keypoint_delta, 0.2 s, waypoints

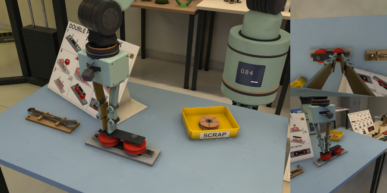R -113 548 747, 0 100 0, -81 0 58, 16. Camera 635, 0 52 86, 100 0 0

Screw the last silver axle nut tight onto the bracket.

R500499501512501495489501503
